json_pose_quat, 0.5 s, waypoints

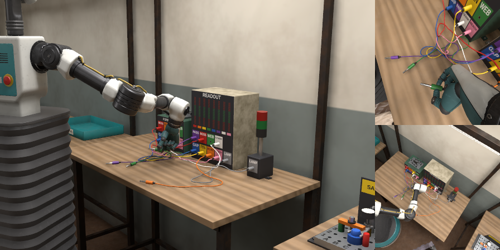R 294 -469 927, -57 28 -78, 82 22 -52, 3, tips 18 34 107, 19 57 108, 6 46 62, -10 43 55, -22 42 51. Base. Camera -1329 -1266 1435, 91 37 -21, 38 -93 0
{"arm": {"position": [0.294, -0.469, 0.927], "rotation": [0.322, -0.619, -0.711, 0.087], "gripper": 0.003, "thumb": [0.018, 0.034, 0.107], "index": [0.019, 0.057, 0.108], "middle": [0.006, 0.046, 0.062], "ring": [-0.010, 0.043, 0.055], "little": [-0.022, 0.042, 0.051]}, "base": [0.000, 0.000, 0.000]}

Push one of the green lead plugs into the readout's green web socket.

{"arm": {"position": [0.304, -0.498, 0.934], "rotation": [0.298, -0.798, -0.509, 0.126], "gripper": 0.000, "thumb": [0.019, 0.042, 0.102], "index": [0.020, 0.050, 0.104], "ring": [-0.010, 0.044, 0.055], "little": [-0.021, 0.041, 0.051]}, "base": [0.000, 0.000, -0.001]}
